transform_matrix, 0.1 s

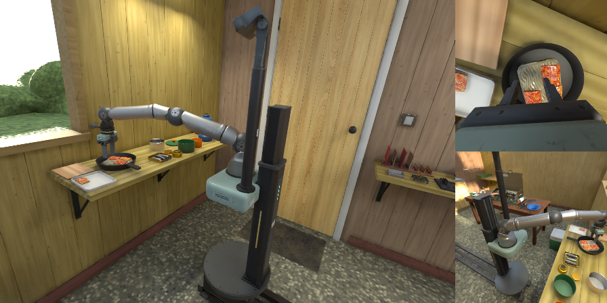R 693 337 71, 5 1 -100, 42 -91 1, 51. Base. Camera -442 989 523, 47 -82 -32, -85 -52 7
matrix: 0.908 0.417 0.048 0.693 0.417 -0.909 0.010 0.337 0.048 0.011 -0.999 0.071; gripper: 0.051
base: 0.000 0.000 0.000

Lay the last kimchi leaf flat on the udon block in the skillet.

matrix: 0.948 0.306 0.088 0.671 0.306 -0.952 0.015 0.382 0.089 0.013 -0.996 0.072
